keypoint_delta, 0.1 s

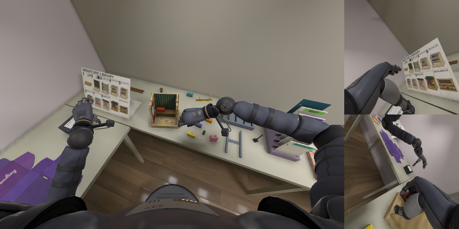R 63 502 319, -27 93 23, -95 -23 -21, 20, tips 15 22 124, 15 71 125, 6 44 74, -10 40 66, -22 39 59. L -397 455 375, -27 77 58, 32 64 -69, 96, tips 15 12 123, 21 -106 124, 4 -106 125, -13 -107 122, -28 -104 102. Base. Head 0 52. Camera 671, 0 79 62, 100 0 0

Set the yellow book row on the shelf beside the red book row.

R521515499485497498497499488t500500500i500500500m500500500r500500500l500500500 L500500500 B500500500
